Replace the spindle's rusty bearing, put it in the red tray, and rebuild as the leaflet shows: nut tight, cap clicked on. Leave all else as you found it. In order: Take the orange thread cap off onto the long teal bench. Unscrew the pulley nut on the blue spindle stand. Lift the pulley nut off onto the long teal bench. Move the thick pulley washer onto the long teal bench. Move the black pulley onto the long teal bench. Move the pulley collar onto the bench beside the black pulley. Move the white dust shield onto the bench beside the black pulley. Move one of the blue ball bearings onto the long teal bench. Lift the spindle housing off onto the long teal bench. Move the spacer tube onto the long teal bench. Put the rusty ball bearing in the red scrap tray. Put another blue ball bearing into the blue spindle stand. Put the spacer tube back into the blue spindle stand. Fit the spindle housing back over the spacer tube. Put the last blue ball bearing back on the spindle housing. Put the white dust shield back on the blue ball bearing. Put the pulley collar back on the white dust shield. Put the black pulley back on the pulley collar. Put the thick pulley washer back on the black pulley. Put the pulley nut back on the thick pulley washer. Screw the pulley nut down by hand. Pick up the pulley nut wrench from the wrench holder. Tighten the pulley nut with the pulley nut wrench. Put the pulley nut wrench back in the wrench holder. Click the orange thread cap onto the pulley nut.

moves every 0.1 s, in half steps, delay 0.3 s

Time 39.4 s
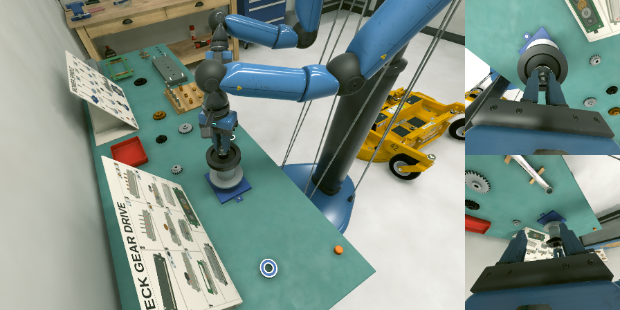C549 R482619436495582443600500491064e563589474 L486625367500600500402500522018e564576375

L500500500499398502500
L502500501500398500500
L502500501500396500500
L502500501500396500500
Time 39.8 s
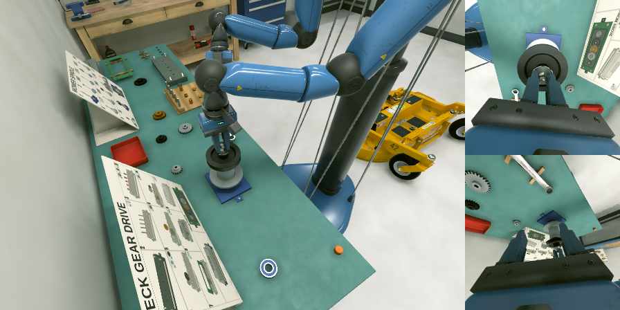C549 R482619436495582443600500491064e563589474 L485625367500600500416500446019e565576375

L502500501500396500500
L502500501500398500500
L502500501500398500500
L502500501500398500500
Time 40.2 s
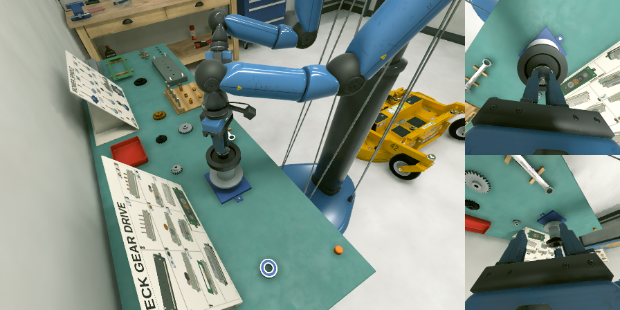C549 R482619436495582443600500491064e563589474 L485625367500600500480500402018e565576375

L502500501500396500500
L502500501500396500500
L502500501500398500500
L502500501500398500500
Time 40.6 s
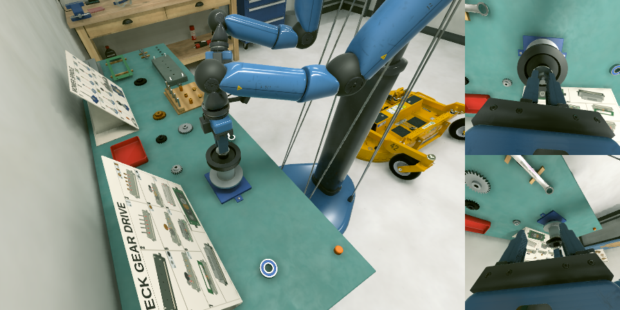C549 R482619436495582443600500491064e563589474 L485625367500600500555500417018e564576375

L502498501500396500500
L502498501500396500500
L502498501500396500500
L502498501500398500500
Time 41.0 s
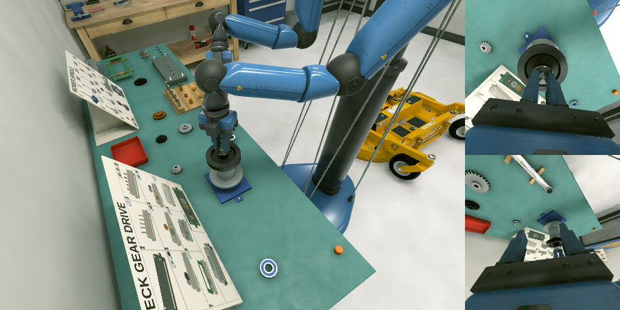C549 R482619436495582443600500491064e563589474 L486625367500600500598500481018e565576375

L502498501500398500500
L502498501500396500500
L502498501500400500500
L500500500500414500500
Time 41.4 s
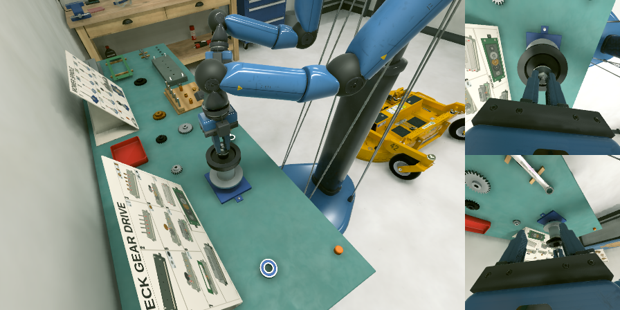C549 R482619436495582443600500491064e563589474 L486625367500600500582500557018e565576375

L500500500500434500510
L500500500500464500500
L500500500500488500500
hold
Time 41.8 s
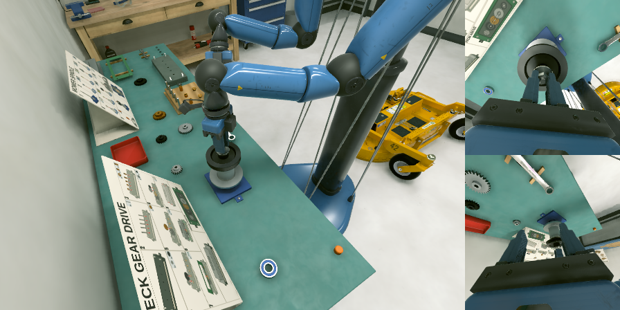C549 R482619436495582443600500491064e563589474 L486625367500600500526500596018e565576375

hold
hold
L500498500500528500500
L500498500500556500500
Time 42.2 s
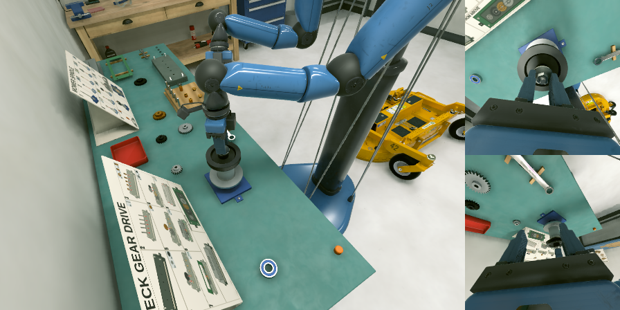C549 R482619436495582443600500491064e563589474 L486625367500600500516500599028e565576375

L500500500500578500500
L500500500500594500500
L500500500500602500500
L502498501500604500500
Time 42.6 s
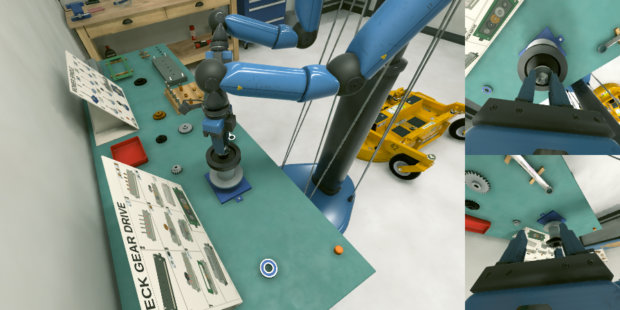C549 R482619436495582443600500491064e563589474 L486625367500600500551500586028e564576375

L502498501500604500500
L500500500500602500500
L500500500500602500500
L500500500500604500500
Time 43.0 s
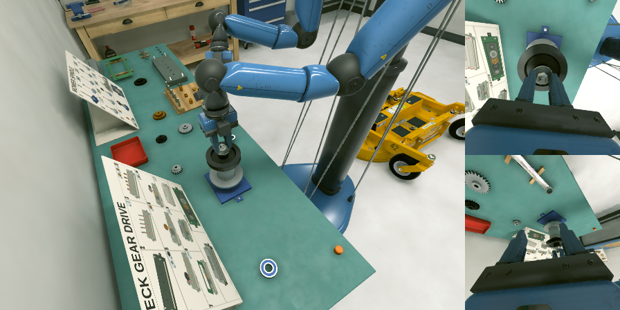C549 R482619436495582443600500491064e563589474 L486625367500600500597500524028e565576375

L500500500500604500500
L500500500500602500500
L500498500500602500500
L500498500500604500500
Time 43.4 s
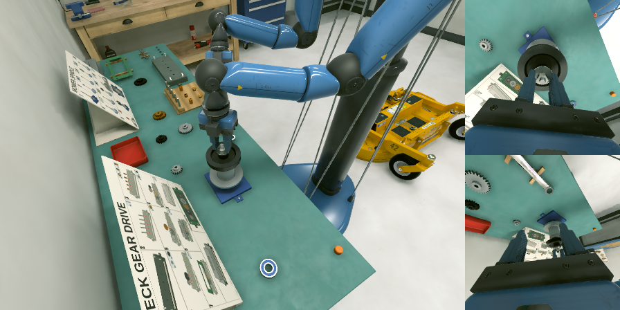C549 R482619436495582443600500491064e563589474 L486625367500600500585500447028e565576375

L500500500500604500500
L500500500500602500500
L500500500500602500500
L502498501500604500500
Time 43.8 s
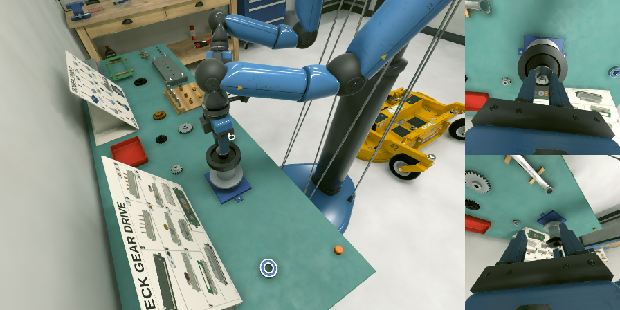C549 R482619436495582443600500491064e563589474 L485625367500600500522500402028e565576375

L502498501500604500500
L500500500498602499500
L500500500498602499500
L500500500500604500500
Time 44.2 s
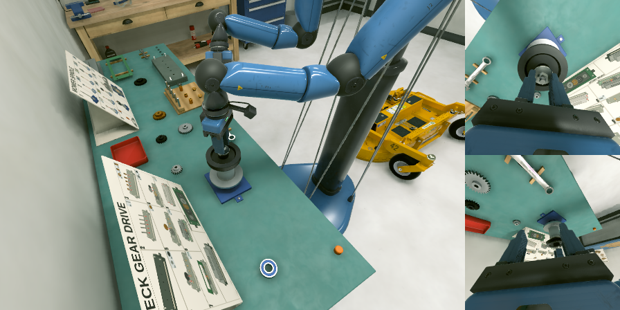C549 R482619436495582443600500491064e563589474 L486625367500600500446500416028e565576375

L500500500500604500500
L501500498500602500500
L500498500500602500500
L500498500500600500500
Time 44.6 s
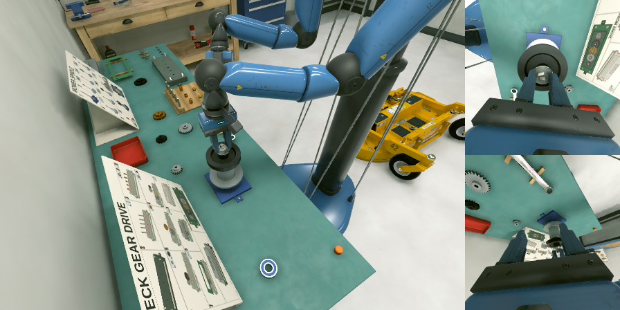C549 R482619436495582443600500491064e563589474 L485625367500600500402500479028e564576375

L500500500500586500500
L502500501500566500472
L502500501500536500500
hold
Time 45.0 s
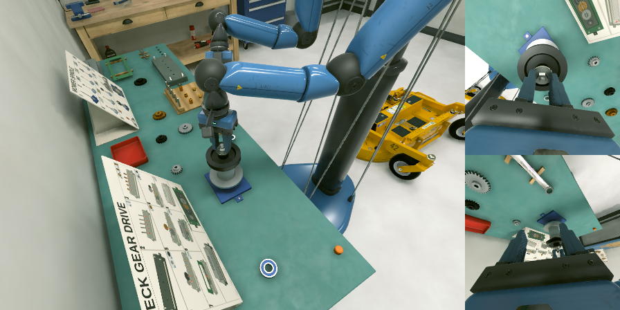C549 R482619436495582443600500491064e563589474 L485625367500600500413500550028e564576375

hold
L500498500500500500500
hold
L500498500500496500500
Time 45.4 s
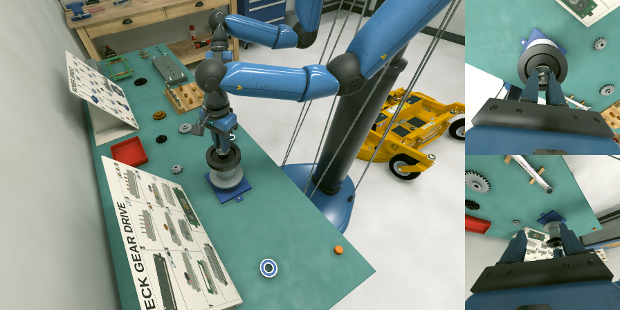C549 R482619436495582443600500491064e563589474 L486625367500600500423500563019e565576375

L500498500500474500500
L500498500500448500500
L500498500500426500500
L500498500500408500500
L500498500500402500500
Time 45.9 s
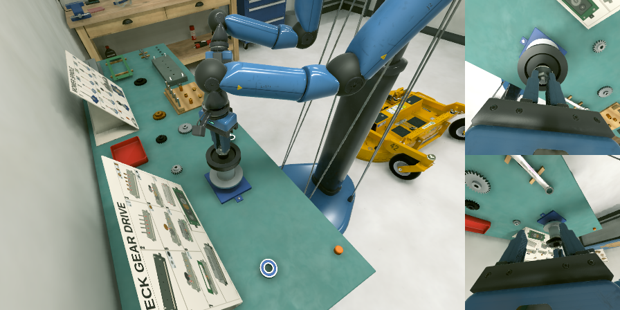C549 R482619436495582443600500491064e563589474 L486625367500600500415500552018e564576375

L500498500500400500500
L501498498500400500500
L501498498500402500500
L501498498500402500500
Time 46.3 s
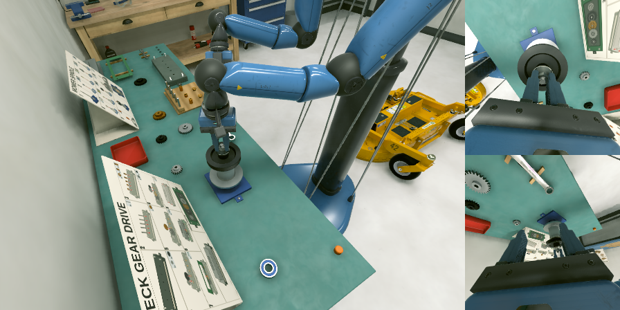C549 R482619436495582443600500491064e563589474 L486625367500600500401500485018e564576375

L500498500500400500500
L502498501500400500500
L502498501500400500500
L502498501500400500500
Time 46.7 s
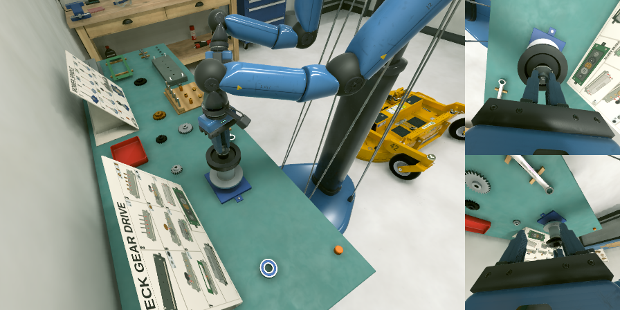C549 R482619436495582443600500491064e563589474 L485625367500600500439500421018e564576375

L502498501500400500500
L502498501500400500500
L502498501500402500500
L502496501500402500500
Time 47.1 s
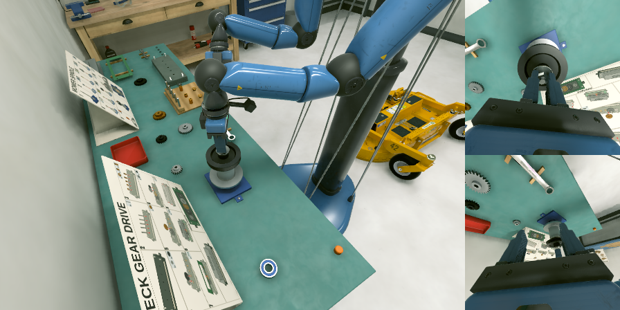C549 R482619436495582443600500491064e563589474 L485625367500600500511500401018e565576375

L502496501500400500500
L502496501500400500500
L502494501500400500500
L502494501500400500500
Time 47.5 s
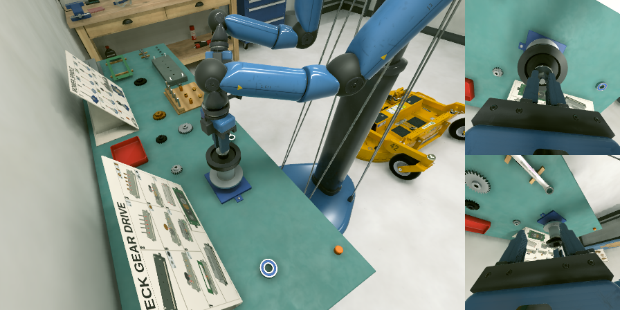C549 R482619436495582443600500491064e563589474 L485625367500600500577500436018e565576375

L502494501500404500500
L501492503500418500500
L501492503500436500500
L500498500500464500500
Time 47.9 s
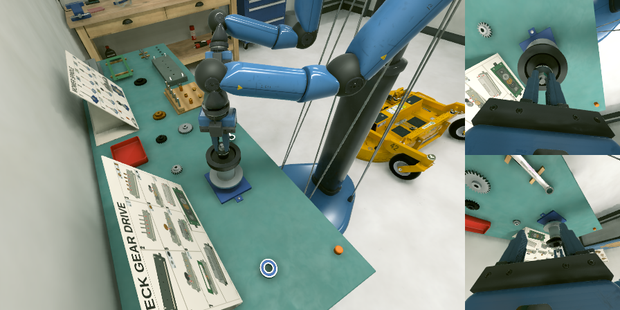C549 R482619436495582443600500491064e563589474 L486625367500600500600500507018e565576375

hold
hold
L500490500
L502478501
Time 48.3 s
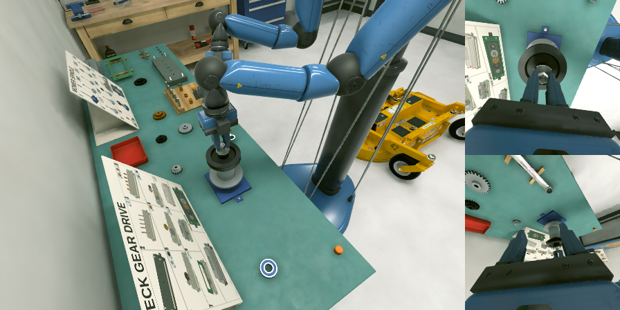C549 R482619436495582443600500491064e563589474 L486624367500600500590500545018e564576375

L509460505500506500500
L518450513500512500500
L538470525500520500500
L557502537501528498500
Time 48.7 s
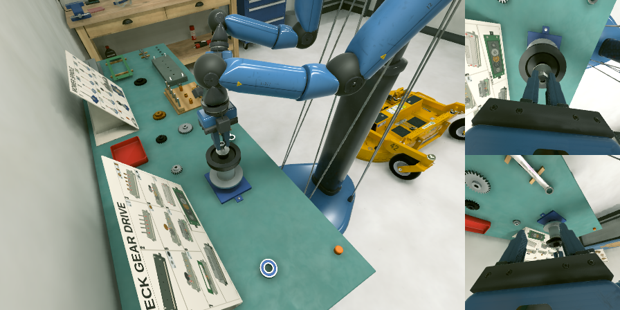C549 R482619436495582443600500491064e563589474 L486620367500600500590500544018e564576375

L570540547501536498500
L575572550500544500500
L571592545500548500500
L562600540500548500500
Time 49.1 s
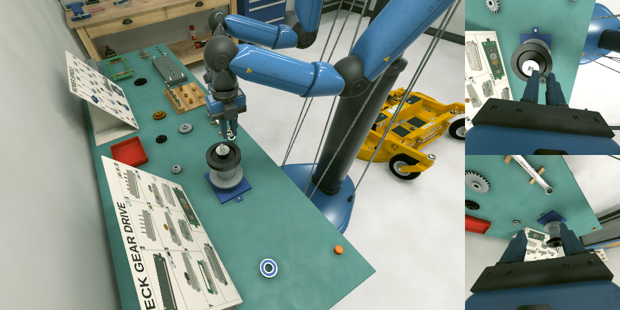C549 R482619436495582443600500491064e563589474 L495617373500600500596500527018e575581378

L554608535500546500500
L547612531500546500500
L535614523500546500500
L525610517502542501500
